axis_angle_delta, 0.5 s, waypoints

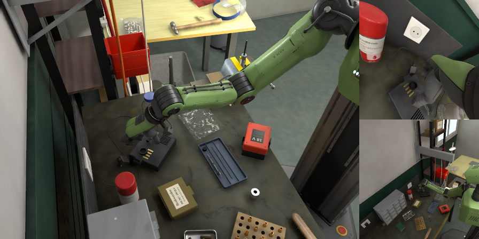R 601 -358 857, -8 0 -100, 81 -58 -7, 27, tips 16 18 106, 16 76 107, 6 44 75, -10 40 67. Camera 852 206 1678, -38 -54 -75, -81 58 0

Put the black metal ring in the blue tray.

position: -0.2 -0.7 -5.6; rotation: 0.03 -1.00 -0.06 4.5; thumb: 0.0 0.0 0.0; index: 0.0 0.0 0.0; middle: 0.0 0.0 -0.1; ring: 0.0 0.0 0.0
